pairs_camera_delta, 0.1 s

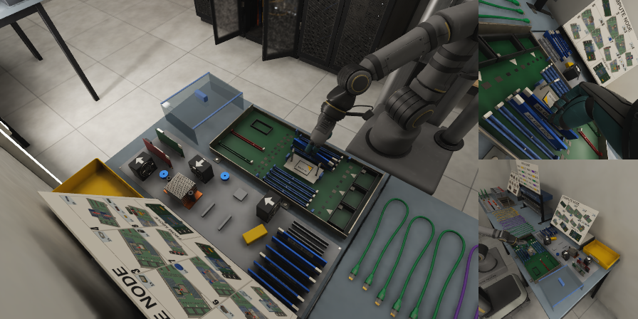R 213 -25 779, -4 50 87, -64 65 -40, 1, tips 12 31 104, 17 45 105, 3 45 104. Base. Camera 684, -5 -58 -81

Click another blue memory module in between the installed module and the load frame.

position x=+0 y=+2 z=+2 rotation rx=+0.1 ry=+0.6 rz=+1.1 grip=-1 thumb thumb_x=+0 thumb_y=+6 thumb_z=-2 index index_x=+0 index_y=-4 index_z=-1 middle middle_x=+0 middle_y=-2 middle_z=-1 | base forward=+0 left=+0 turn_left=+0.0
